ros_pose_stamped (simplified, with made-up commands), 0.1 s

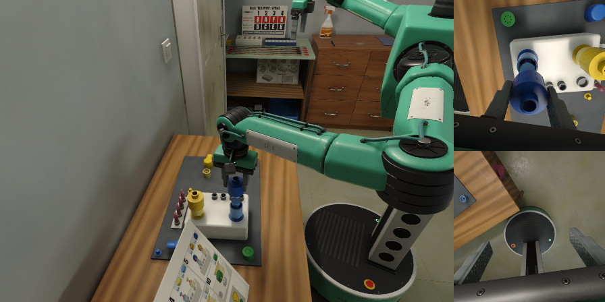R 494 -80 476, 0 0 -100, 0 -100 0, 110. L 447 561 211, 0 -1 -100, 99 15 0, 48. Base. Camera 197 1049 764, 39 -68 -62, -88 -48 -2
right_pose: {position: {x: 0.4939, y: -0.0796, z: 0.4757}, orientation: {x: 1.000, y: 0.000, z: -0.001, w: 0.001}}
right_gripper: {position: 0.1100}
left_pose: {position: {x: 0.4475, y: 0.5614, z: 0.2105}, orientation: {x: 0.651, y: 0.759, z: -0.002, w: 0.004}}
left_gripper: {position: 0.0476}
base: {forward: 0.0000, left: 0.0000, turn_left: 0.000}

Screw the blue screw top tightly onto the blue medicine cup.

right_pose: {position: {x: 0.4942, y: -0.0797, z: 0.4755}, orientation: {x: 1.000, y: 0.000, z: 0.000, w: 0.001}}
left_pose: {position: {x: 0.4407, y: 0.5724, z: 0.2032}, orientation: {x: 0.617, y: 0.787, z: -0.003, w: 0.004}}
left_gripper: {position: 0.0389}
